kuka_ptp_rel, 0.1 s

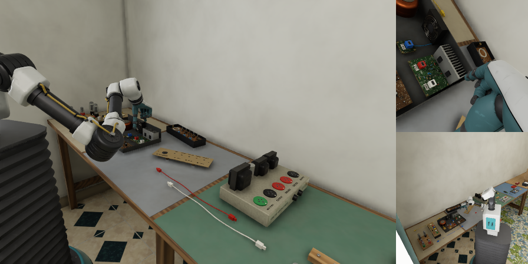R joints 9 49 124 41 -84 25, 459 -367 161, 0 0 -100, 100 0 0, 72, tips 15 -12 123, 16 105 124, 6 44 74, -10 40 66, -21 39 60. Torso joints 322. Base. Camera -501 -868 522, 92 19 -35, 23 -97 5

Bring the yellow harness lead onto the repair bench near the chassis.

SET_base({forward 7.5, left 1.3, turn_left 3.39})
